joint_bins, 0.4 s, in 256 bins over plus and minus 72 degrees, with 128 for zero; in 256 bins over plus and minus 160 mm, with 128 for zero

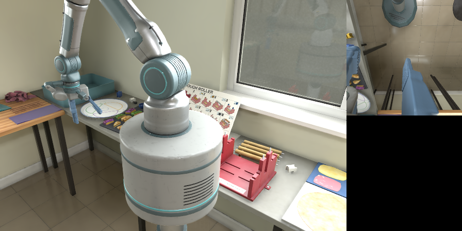R joints -27 36 120 0 24 27, 441 208 314, 0 0 -100, 0 100 0, 90. Torso joints 458. Base. Camera -671 417 838, 76 -48 -43, -53 -85 0

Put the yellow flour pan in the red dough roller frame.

131 128 129 128 128 124 255 128 128 128 128
